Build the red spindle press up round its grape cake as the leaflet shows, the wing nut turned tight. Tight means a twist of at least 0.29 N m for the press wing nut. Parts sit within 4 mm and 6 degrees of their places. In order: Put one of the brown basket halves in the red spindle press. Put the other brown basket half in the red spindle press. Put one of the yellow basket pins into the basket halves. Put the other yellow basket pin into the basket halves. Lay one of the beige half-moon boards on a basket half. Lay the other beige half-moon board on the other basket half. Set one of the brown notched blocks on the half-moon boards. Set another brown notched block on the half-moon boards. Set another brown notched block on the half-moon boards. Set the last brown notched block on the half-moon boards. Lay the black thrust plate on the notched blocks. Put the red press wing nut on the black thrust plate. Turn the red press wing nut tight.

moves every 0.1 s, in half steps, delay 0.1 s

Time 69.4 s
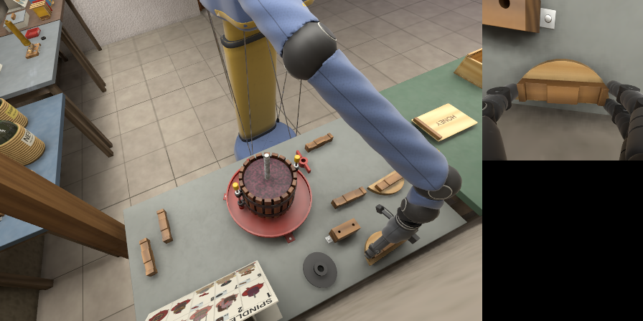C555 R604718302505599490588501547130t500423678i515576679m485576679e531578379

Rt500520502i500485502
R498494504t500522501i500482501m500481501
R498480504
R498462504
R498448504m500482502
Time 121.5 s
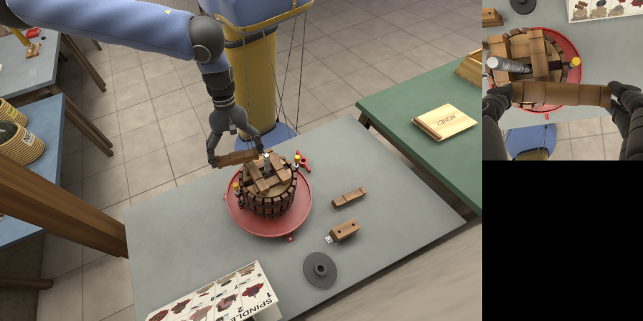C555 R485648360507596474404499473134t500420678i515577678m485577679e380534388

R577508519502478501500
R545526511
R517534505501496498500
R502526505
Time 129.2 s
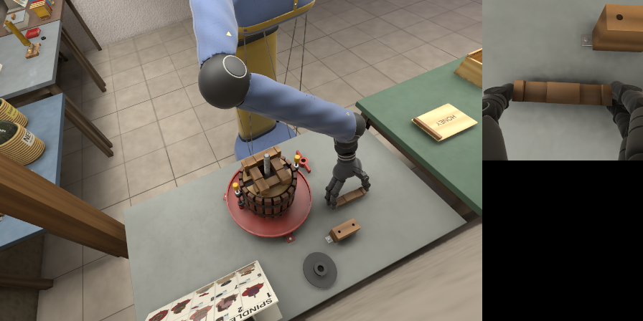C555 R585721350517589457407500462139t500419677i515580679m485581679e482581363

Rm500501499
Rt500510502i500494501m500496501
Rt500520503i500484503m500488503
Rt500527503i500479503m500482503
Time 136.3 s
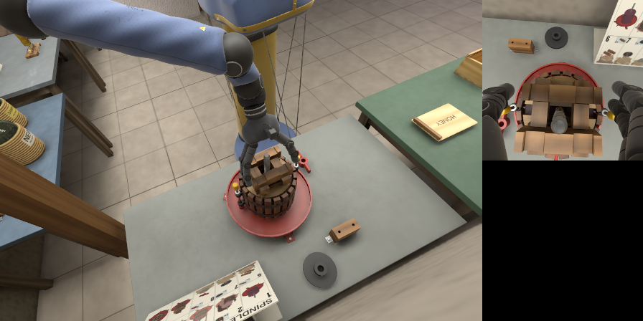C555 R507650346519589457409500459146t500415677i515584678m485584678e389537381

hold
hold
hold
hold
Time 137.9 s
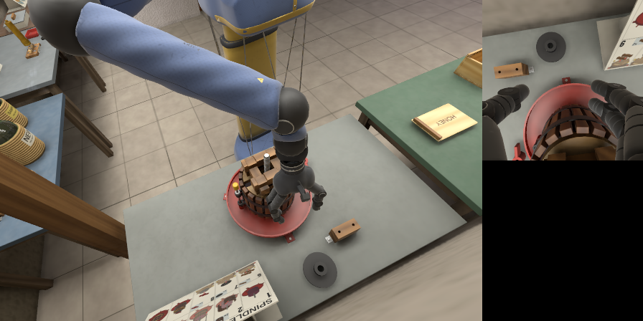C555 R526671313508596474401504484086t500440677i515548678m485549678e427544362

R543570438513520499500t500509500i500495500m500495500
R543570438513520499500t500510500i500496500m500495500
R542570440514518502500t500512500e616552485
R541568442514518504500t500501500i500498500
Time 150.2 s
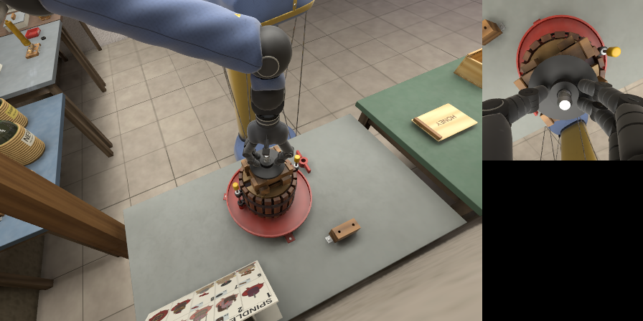C555 R504651353498600499402498518047t500465676i515534678m485535678e409524370

R502466505t500490500i500506500m500506500
R505440509496506498500t500494500e489472510
R514452528491528496500t500499500i500504500
R526484551485550494500
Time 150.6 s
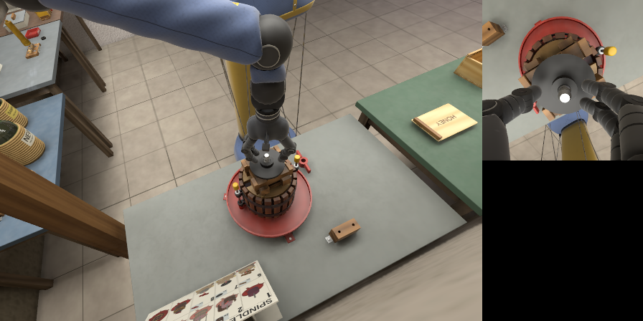C555 R505645353498600498402499519060t500456676i515539678m485539678e408521372

R532514562484562491500
R535530564487564490500
R534540561490564489500e530528482
R534544561492566488500e535528480
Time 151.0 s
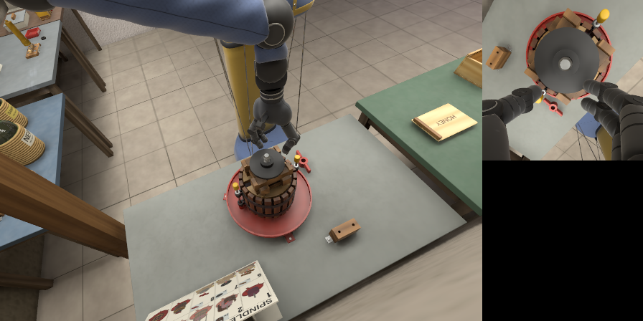C555 R512648366502599487422510562060t500457676i515540678m485540678e413524369

R534544561494566484500e534534482
R535546559496566485500e539536480
R535548555499566487500e551540479
R536550551502566486500e550544481
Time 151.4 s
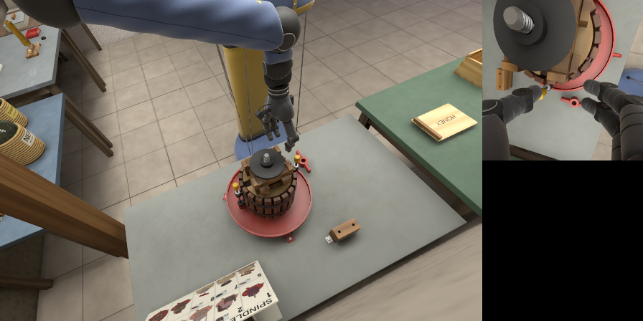C555 R518656376505598481456519588060t500458676i515540678m485540678e421529365

R536552547502566486500e549548482
R538552543504564486500e549548482
R539558539507566488500e548552484
R539558535509566489500e545556492
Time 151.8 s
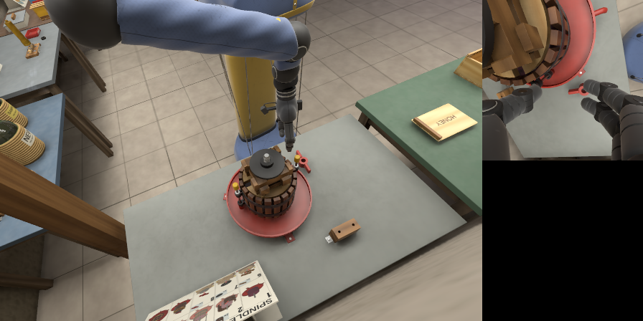C555 R527670387505598481510519598060t500458676i515540678m485540678e438541360

R541560531509566489500e541554492
R541562525510564491500
R541564520512564492500
R542564519513564495500
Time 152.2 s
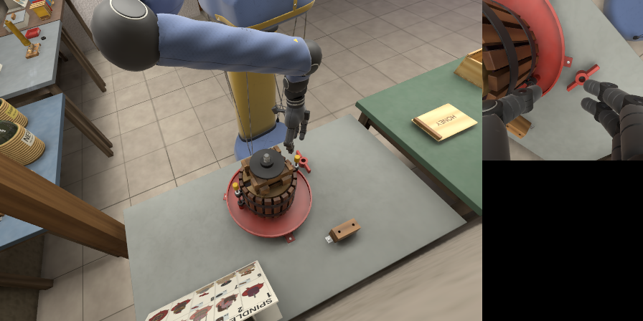C555 R535682392504599485551511585060t500458676i515540678m485540678e447550358

R543566517514564498500
R542566514514562498500e533558506
R536566514513554499500
R528564510511544500500
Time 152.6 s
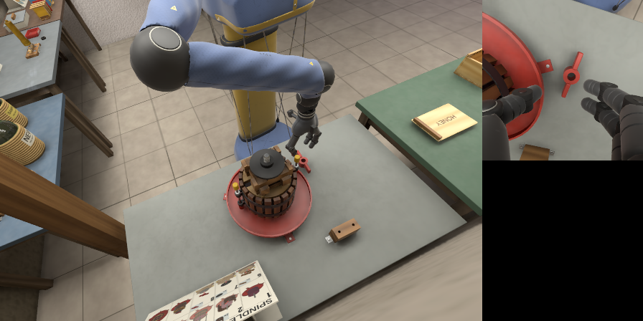C555 R544697395501600494585502553060t500458676i515540678m485540678e456563359

R516558507506526501500
R507548505504512502500
R503526503
hold
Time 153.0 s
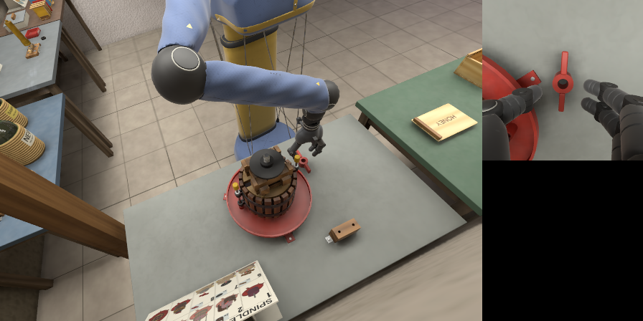C555 R547710396499600500595501533060t500458676i515540678m485540678e460573361

R501498503
hold
hold
hold
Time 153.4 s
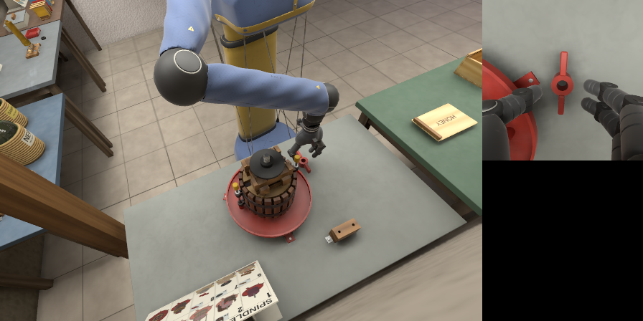C555 R548711396499600500595501533060t500458676i515540678m485540678e460574361

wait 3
R499514502498500499500e499506502
R497530501e498514504
R497538501498498499500
R500538500
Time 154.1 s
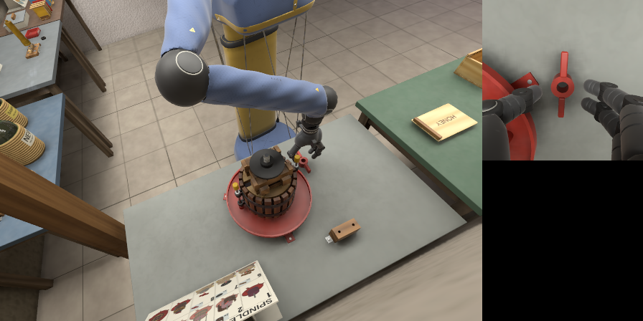C555 R547715396500600500595501533060t500458676i515540678m485540678e461577361

R499532502
R498522504
R501510503
hold
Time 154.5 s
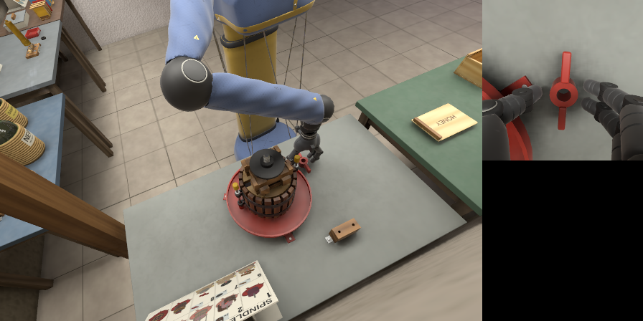C555 R547722396500600499594500533060t500458676i515540678m485540678e461580362

hold
hold
Rt500508500i500492500m500492500
Rt500512500i500488500m500488500
Rt500512500i500488500m500488500
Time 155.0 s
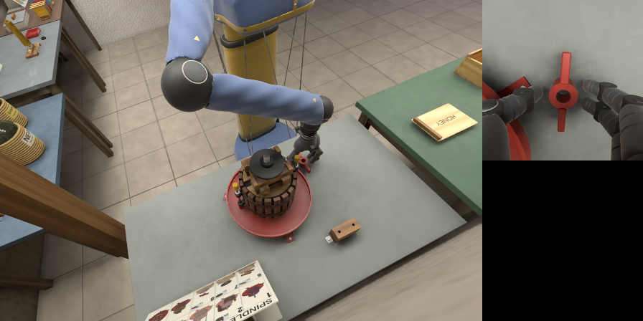C555 R547722396500600499594500533049t500464676i515535678m485535678e461580363

Rt500512500i500488500m500488500
Rt500502500i500498500m500498500
Rt500508497i500494498m500494498
Rt500516494i500489496m500489496
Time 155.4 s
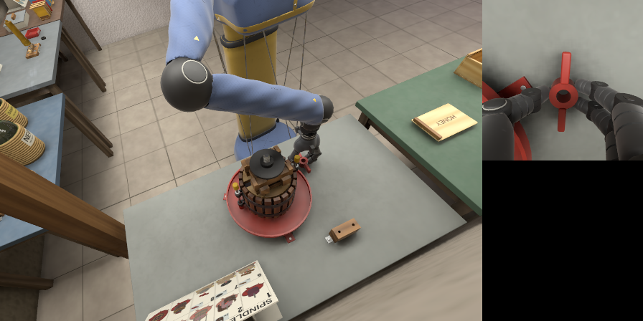C555 R547722396500600499594500533035t500470677i515528678m485528678e461580363

Rt500520493i500485495m500485495
R501486503t500519493
R501470503t500520493i500484495m500484495
R501454503e492472492
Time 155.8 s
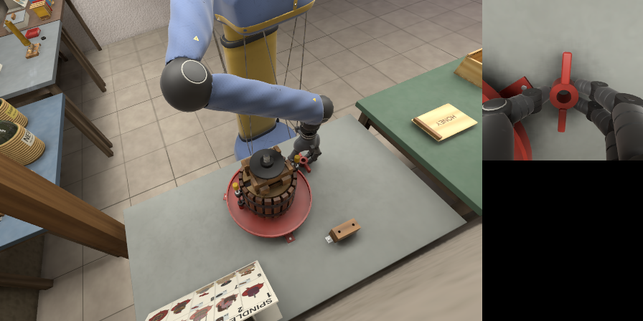C555 R547721396500600499594500533032t500472676i515527678m485527677e461580362

R502444501e493464490
R502452501
hold
hold
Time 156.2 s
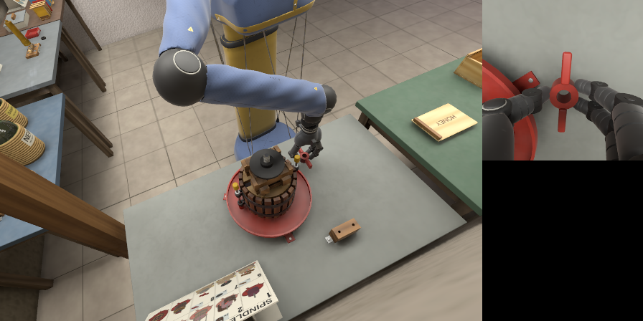C555 R547712396500600499594500533032t500472676i515526678m485527677e460574361

hold
hold
R497466501500496500500
R493436497500490500500
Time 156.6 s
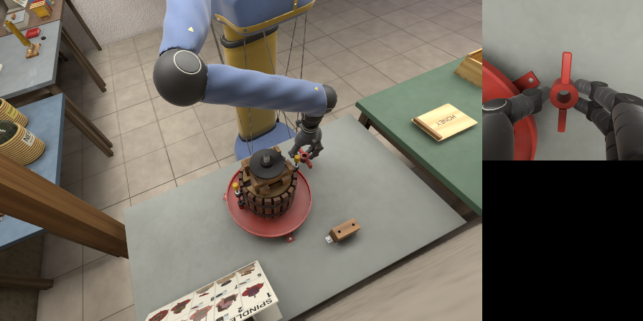C555 R547712396500600499594500534032t500472676i515526678m485527677e460574361

R482412486500476500500e467438490
R472402479500462500500e457422490
R466396474500452500500e450416493
R462396472499450502500
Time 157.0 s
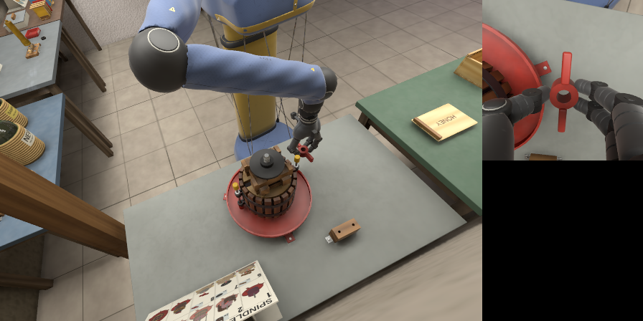C555 R541691391501600499582500557032t500472676i515526678m485527677e451558359

R463396470499452502500
R464398469501452503500
R464398467502450501500e437424509
R463400466502450501500e437426514
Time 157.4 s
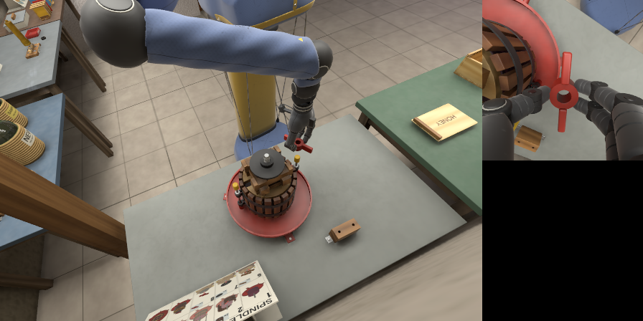C555 R534673386501600499561500579032t500472676i515526678m485527677e442546359

R460402463499450502500e435436517
R459404460499448502500e434442521
R456408456500448500500e430444526
R453414453499448502500e433450527
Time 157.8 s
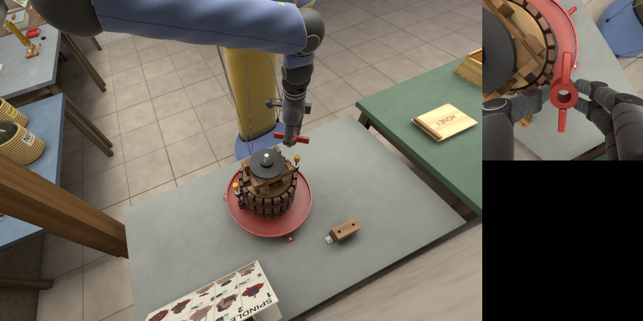C555 R525653377501600499527501596032t500472676i515526678m485527677e428531363

R450420445499448502500e432458529
R449428442499448502500e432468531
R447434437500448500500e435470533
R447444437499450502500e443476530
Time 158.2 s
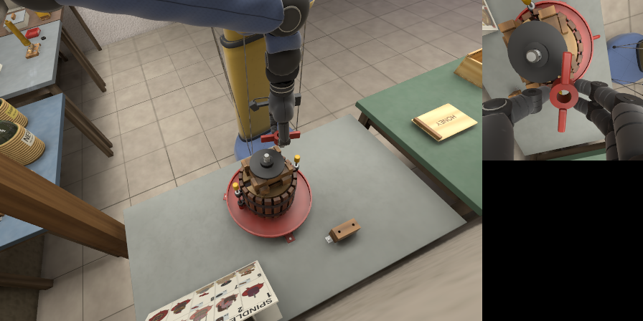C555 R513637363501600499484501599032t500472676i515526678m485527677e410520371

R451458443499456502500e463466525
R461478454499464502500e477470518
R479506473497478501500e488492508
R492528492e498512499
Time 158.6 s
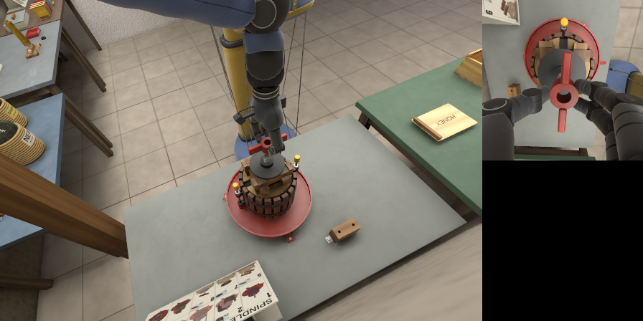C555 R504633353500600500459501591032t500472676i515526678m485527677e404515374

R499524502
R501506503500500500500
hold
hold
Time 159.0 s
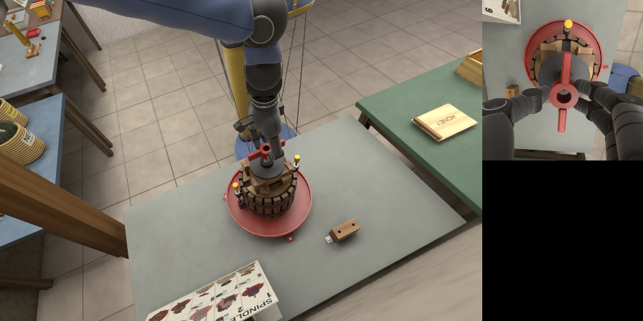C555 R504637353500600499458501591032t500472676i515526678m485527677e404517374

hold
hold
R501496503
R501500503
R502504505498500499500
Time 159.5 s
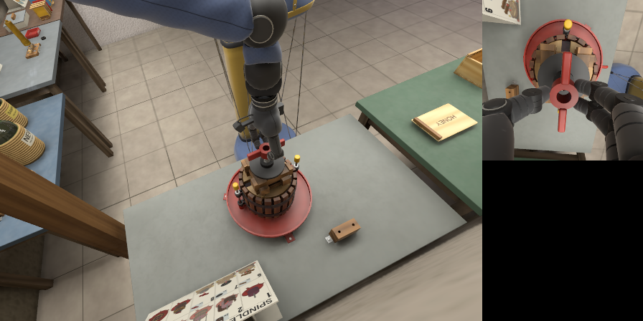C555 R504637353500600499458501591032t500472676i515526678m485527677e404517374

R502504505
R500504504497500501500
R500504504
R501504503
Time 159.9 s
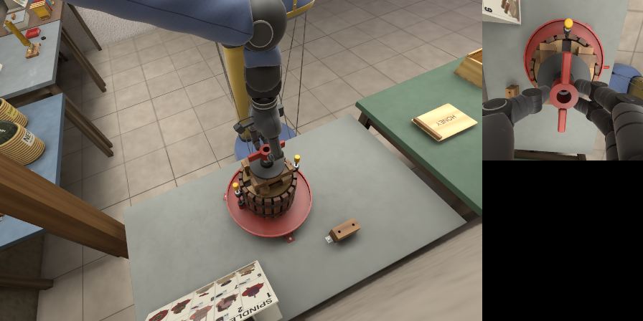C555 R504639353500600498458502591032t500472676i515526678m485527677e404518374

R501504503
R501504503
R501504503
R501494503
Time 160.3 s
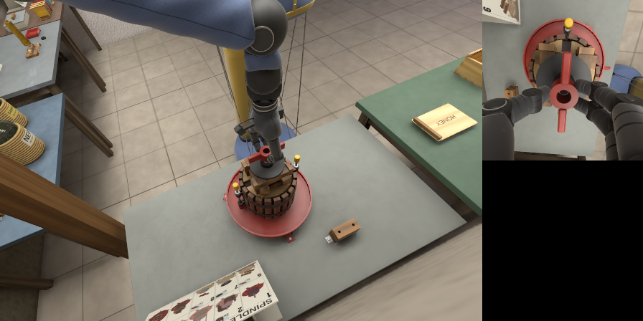C555 R504640353500600498458502591032t500472676i515526677m485526677e405519373

hold
hold
hold
hold
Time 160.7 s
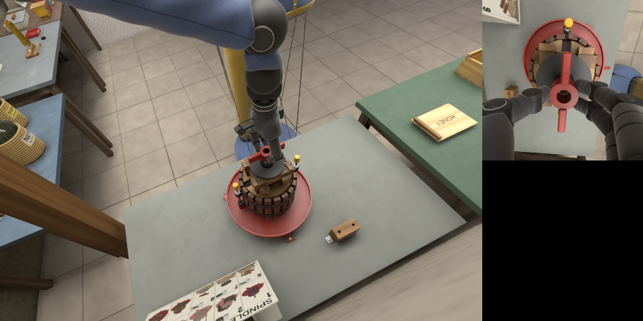C555 R504640353500600498458502591032t500472676i515526677m485526677e405519373

hold
R501494503500514500500
R501496503500532500500
R501496503500552500500
R499494502498568499500e495508502
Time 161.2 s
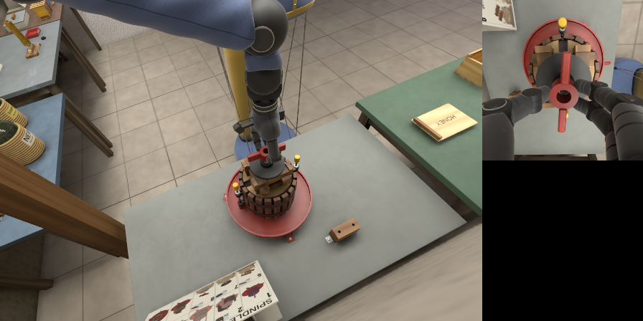C555 R504640353500600499479501598032t500472676i515526677m485526677e405520373

R499496502498576499500
R499496502500578500500
R499496502500578500500e500506500
R499496502500578500500
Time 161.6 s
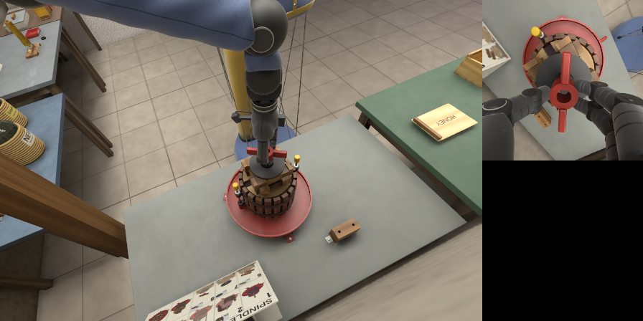C555 R504640353500600499528501596032t500472676i515526677m485527677e404521373

R499496502500576500500
R499496502499576502500
R499496502499578502500e498508499
R499496502500578500500
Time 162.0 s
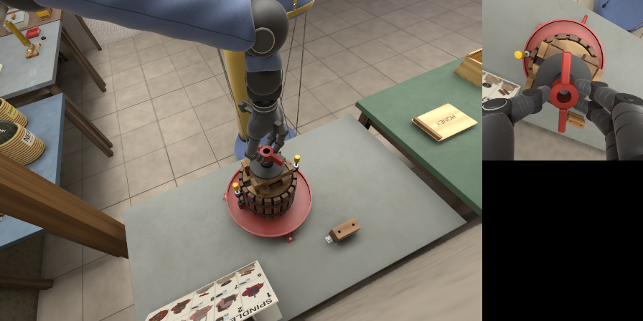C555 R503640353499600499575502566032t500472676i515526678m485527677e404522373

R499496502498576499500e497494503
R498496504499576502500e504480500
R499496502499578502500e507484499
R499496502500578500500
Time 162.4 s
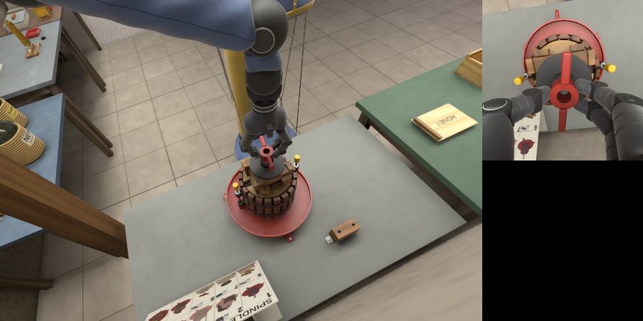C555 R503641353499600499600501507032t500472676i515527678m485527677e405520373

R498496504500576500500e495506502
R498496504500574500500
R499496502499564502500
R499496502499548502500
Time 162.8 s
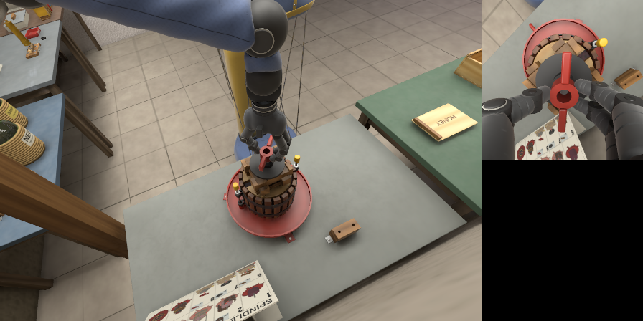C555 R503641354499600500592501460032t500472676i515527678m485527677e404521373

R499496502500526500500
hold
hold
R499498502499500502500t500515495i500488496m500488496
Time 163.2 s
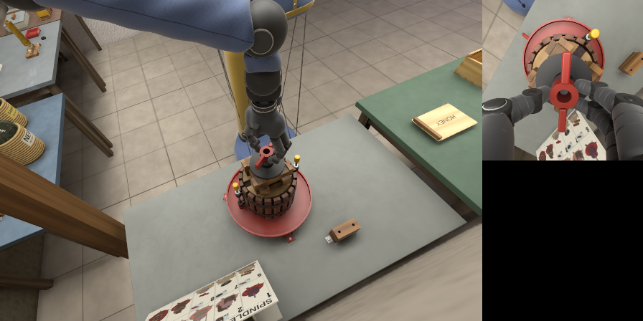C555 R503641354500600500584500445032t500472676i515526678m485526677e404522373

Rt500505499i500496499m500496499
Rt500499500i500501500m500501500
Rt500498500i500502500m500502500
Rt500497500i500503500m500503500
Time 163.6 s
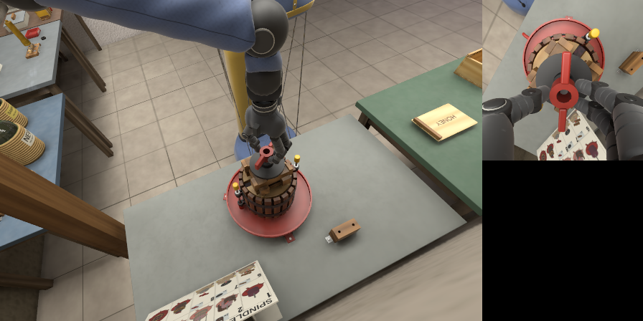C555 R503641354499600500583501445036t500470676i515528678m485528678e404522373

Rt500496500i500504500m500504500
Rt500488500i500511500m500512500
Rt500480500i500521500m500519500
Rt500476501i500522501m500525501
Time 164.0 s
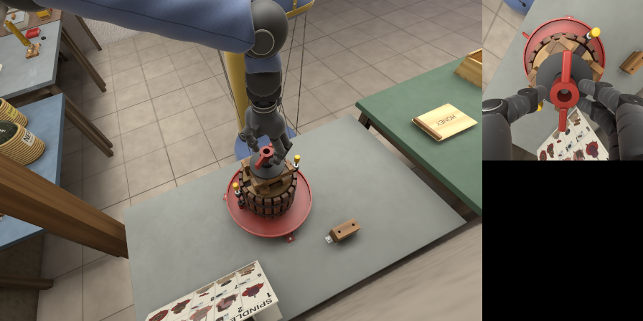C555 R503641353499600500584501445050t500463676i515535678m485535678e404522373

Rt500474500i500526500m500526500
Rt500472500i500523500m500523500
Rt500472500i500528500m500527500
Rt500475500i500528499m500528500
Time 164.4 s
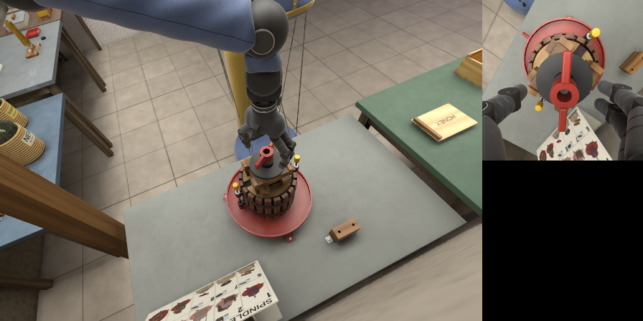C555 R503641354499600500584501445113t500430677i515565679m485565678e404522373

Rt500484500
Ri500510499
Rt500497500i500503500m500503500
R507488503492500494500t500498499m500501500
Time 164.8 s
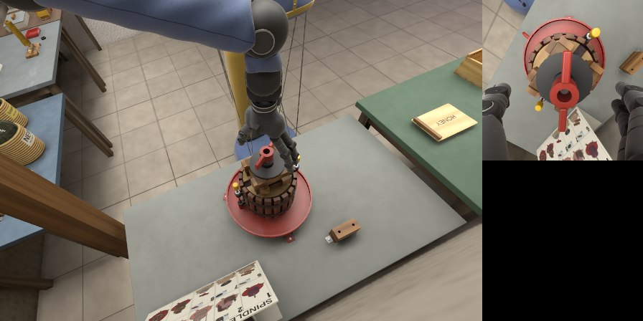C555 R503641354499600500584501445152t500409677i515590678m485590678e404522373

R514478502481500487500e465500520
R524470504470500478500e442504531
R532464507460498471500e435514539
R537466514460498471500
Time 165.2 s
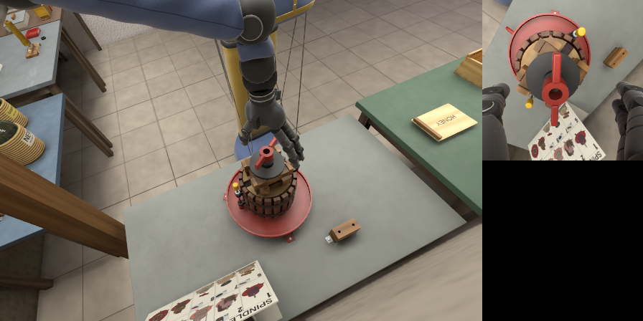C555 R507637353510598484583483447152t500408676i515590678m485591678e398522376

R542470519465500476500
R555478518473500482500
R573488517483500488500
R580498503
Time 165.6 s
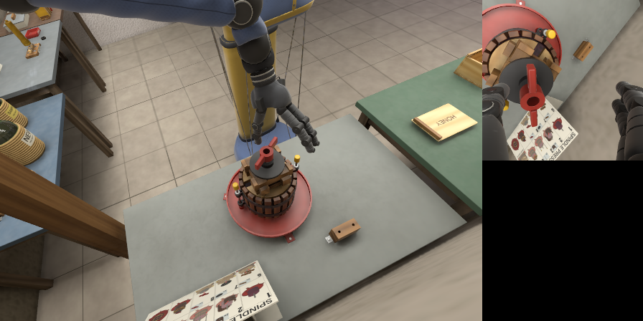C555 R518631355525589462579459454152t500408676i515590678m485591678e393525379

R577500479e561492466
R559498456e540494478
R538496438499500497500t500502501e520504489
R511496431e492506503
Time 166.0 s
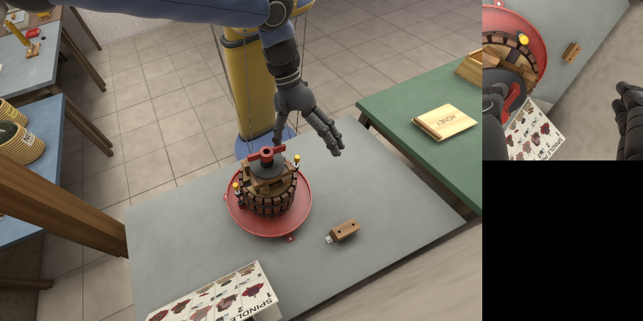C555 R532631349525589461578457454152t500406676i515590678m485591678e407523372

R486496428t500503502
R460496437
R441498454
R428498479
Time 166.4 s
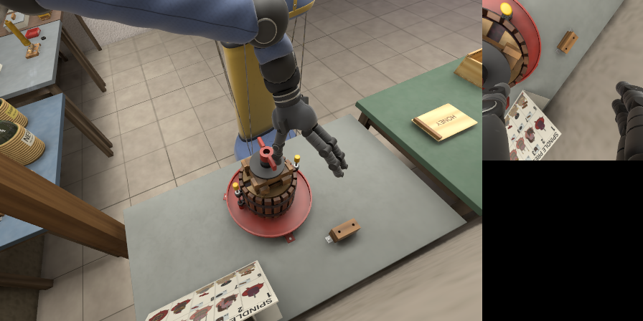C555 R527631334526588461578457454152t500409677i515590678m485591678e403524373

R423496505e420516548
R431498533t500499499e424512549
R445498555t500498499e434512545
R468500571t500497498
